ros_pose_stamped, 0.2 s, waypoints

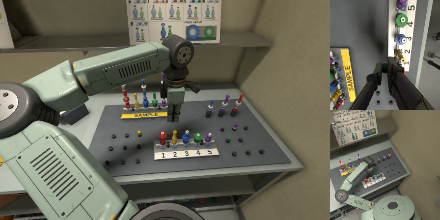R 615 -14 161, 0 1 -100, -99 -11 0, 9. Base. Camera 240 3 535, 74 3 -67, 4 -100 0
pose: {position: {x: 0.6152, y: -0.0136, z: 0.1612}, orientation: {x: -0.745, y: 0.667, z: 0.004, w: 0.002}}
gripper: {position: 0.0094}
base: {forward: 0.0000, left: 0.0000, turn_left: 0.000}

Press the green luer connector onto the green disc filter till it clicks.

pose: {position: {x: 0.6031, y: -0.0651, z: 0.1692}, orientation: {x: -0.744, y: 0.668, z: 0.000, w: 0.001}}
gripper: {position: 0.0000}
base: {forward: -0.0001, left: 0.0000, turn_left: 0.000}
